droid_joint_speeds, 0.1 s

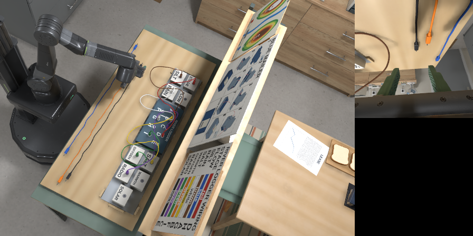R joints -19 22 82 49 67 92, 486 268 111, -1 73 -68, -100 -2 0, 56. Torso joints 305. Base. Camera 859 -644 1667, -4 43 -90, 90 41 16

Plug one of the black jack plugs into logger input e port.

[0.06, 0.01, 0.28, 0.21, -0.18, -0.30, 0.49, 0.001, 0.000, 0.000, 0.00]
